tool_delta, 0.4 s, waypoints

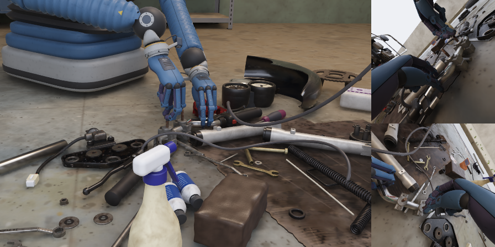R -37 344 951, -8 99 12, 58 14 -80, 7, tips 15 30 144, 23 49 140, 6 53 143, -9 36 58. L 65 408 1050, 11 90 -43, -23 44 87, 19, tips 14 -24 145, 23 -58 142, 6 -58 143, -9 -35 58. Camera 442, 1 37 93, 100 -3 0

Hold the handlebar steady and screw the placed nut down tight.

R499500500499511610493t499511500i499497499m500487494r500499500 L500500500500500500485t502473498i498513495m500512495r500499501
